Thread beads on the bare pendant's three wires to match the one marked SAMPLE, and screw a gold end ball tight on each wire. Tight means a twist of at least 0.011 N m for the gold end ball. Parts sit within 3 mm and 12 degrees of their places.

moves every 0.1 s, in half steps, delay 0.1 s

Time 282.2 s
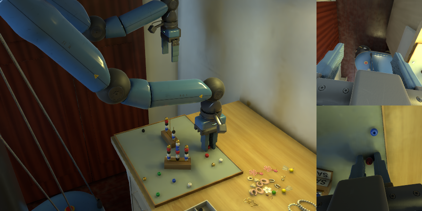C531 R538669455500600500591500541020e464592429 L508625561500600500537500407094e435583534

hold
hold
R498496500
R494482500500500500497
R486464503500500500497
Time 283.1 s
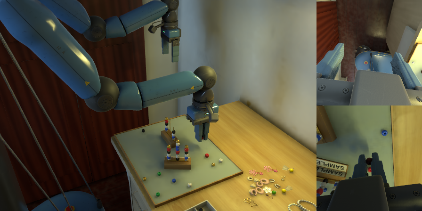C531 R529658457501600500591499541012e454598427 L508626561500600500537500407094e435583534

R419452517
R435464514
R456476508
R470486505
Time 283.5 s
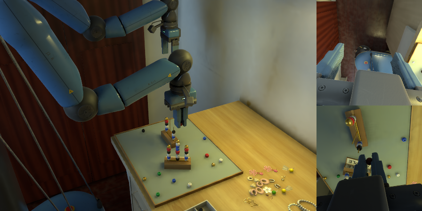C531 R512646461501600500591499541012e441603425 L508625561500600500537500407094e435583534

R484494503
R492498504
hold
hold
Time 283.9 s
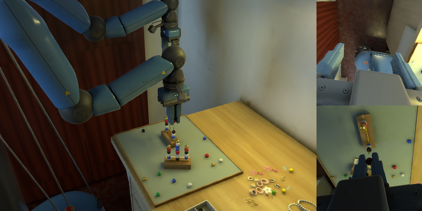C531 R507644462500600500591500541012e439604425 L508625561500600500537500407094e435583534

hold
R500514498
R500526498
R500522500
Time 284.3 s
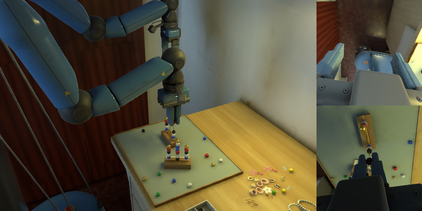C531 R507648461500600500591500541012e438604424 L508625561500600500537500407094e435583534

R500516500
R498518500
R500522500
R500516500
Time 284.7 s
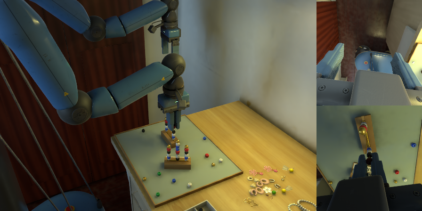C531 R507651462500600500591500541012e438604424 L508625561500600500537500407094e435583534

R500508500500500500514
R500502500500500500508
hold
hold
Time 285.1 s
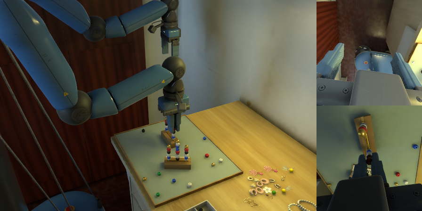C531 R508653462500600500591500541016e438604424 L508625561500600500537500407094e435583534

hold
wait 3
R498496500
R498488500
R500480500
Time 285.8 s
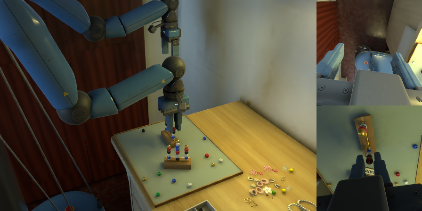C531 R507653462500600500591500541020e438604424 L508625561500600500537500407094e435583534

R498474498500502500500
R486480489500516500500
R475488481500530500500
R465496471500536500500
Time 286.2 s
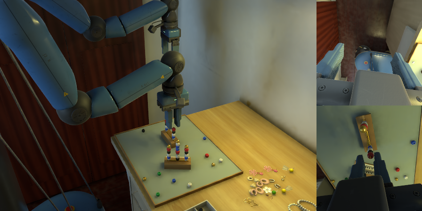C531 R506648461500600500593500536020e437605423 L508625561500600500537500407094e435583534

R461502463500538500500
R459506458500538500500
R462508457500538500500
R466512457500538500500
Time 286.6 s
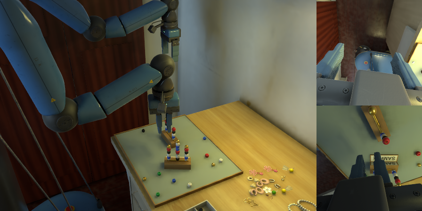C531 R498648453500600500600500508020e428607418 L508625561500600500537500407094e435583534

R470516455500538502500
R472518453500538502500
R474518451500538500500
R476520451500538500500
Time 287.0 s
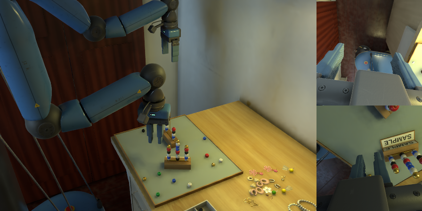C531 R491652443500600501598500479020e418608413 L508625561500600500537500407094e435583534

R480522451498536500500
R484524449498536500500
R486524449500538500500
R488522454500538500500
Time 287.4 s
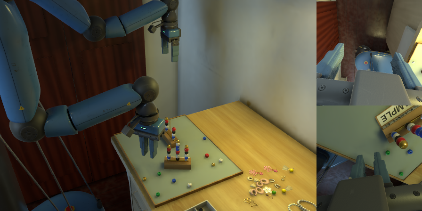C531 R486657432500600500588500452020e410608410 L508625561500600500537500407094e435583534

R492522458500536500500
R495518466498536500500
R497514474498538500500
R499508482500538500500
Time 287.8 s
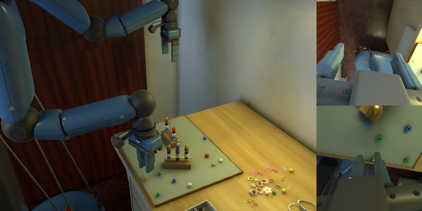C531 R485661422500600500570500429020e406608410 L508625561500600500537500407094e435583534

R498504488500536500500
R498502494500532500500
R500502498500526500500
R500500500500516500500
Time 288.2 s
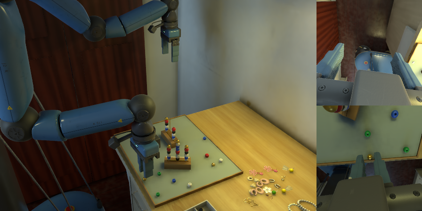C531 R484663419500600501548501412020e405607411 L508625561500600500537500407094e435583534

R500500500
hold
hold
R500512500
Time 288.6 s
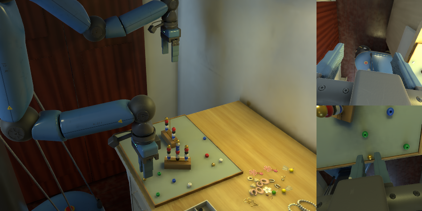C531 R484663419500600501541501409020e405607411 L508625561500600500537500407094e435583534

R500526500
R500526500
R502518500
R500510500
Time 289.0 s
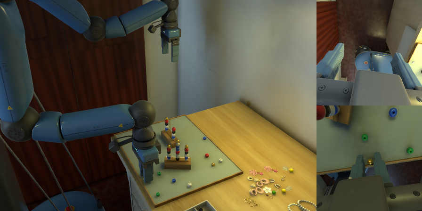C531 R484668419500600501541501409020e405607411 L508625561500600500537500407094e435583534

R500506500
hold
hold
R500500500498500500488
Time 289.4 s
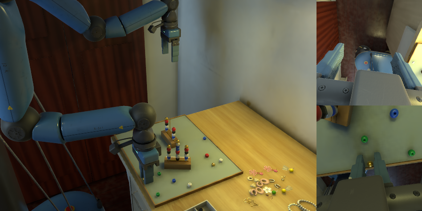C531 R484669420500600501541501409020e405608411 L508625561500600500537500407094e435583534

hold
hold
hold
hold
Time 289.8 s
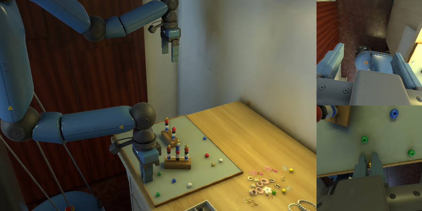C531 R485669420500600500541500409011e405608411 L508625561500600500537500407094e435583534

hold
R500498500500500500497
R500494500
R500488502500496500500
R504480510500484500500
R511476522500472500500
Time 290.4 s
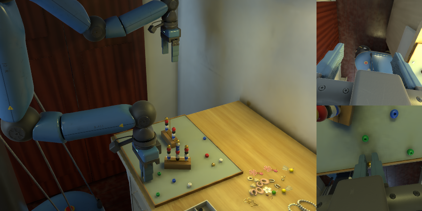C531 R485667420500600500544500410011e405608411 L508625561500600500537500407094e435583534

R519472535500466500500
R522470545502464500500
R524472549502464500500
R526472549500464500500
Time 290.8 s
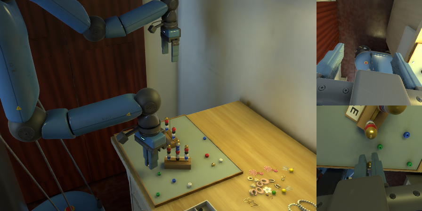C531 R489661428500600500566500425011e410608411 L508625561500600500537500407094e435583534

R524472549500464500500
R524474549500466500500
R526474551500466500500
R526474551500464500500
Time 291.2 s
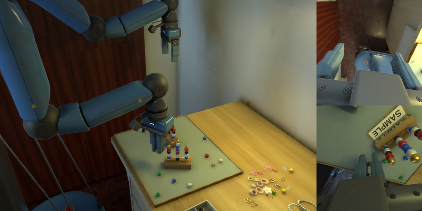C531 R495655439500600500584499445011e418608413 L508625561500600500537500407094e435583534

R524474551502464500500
R526474551502464500500
R524476549500466500500
R522478545500466500500
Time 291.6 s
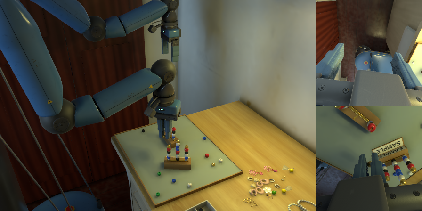C531 R500650451500600500596500471011e428607417 L508625561500600500537500407094e435583534

R521480539500464500500
R517484533500464500500
R513488526502466500500
R511490522502466500500
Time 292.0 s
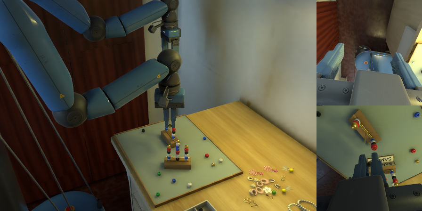C531 R505645460500600500600500501011e436605423 L508625561500600500537500407094e435583534

R507492516500464500500
R506494512500464500500
R504498508500466500500
R502500504500468500500
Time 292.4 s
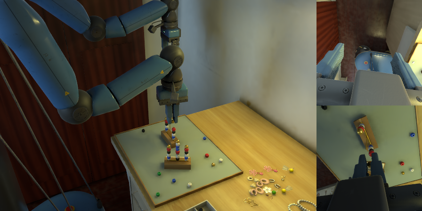C531 R506644463500600500596500528011e438604425 L508625561500600500537500407094e435583534

R502498502500474500500
R502498502500484500500
R500500500
R500500500500498500500
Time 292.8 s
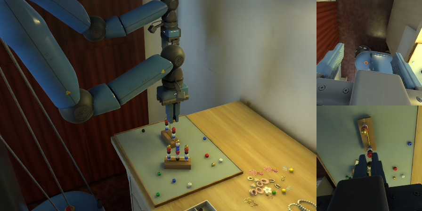C531 R507644463500600500591500541011e439604425 L508625561500600500537500407094e435583534

hold
hold
R498514500
R498528500
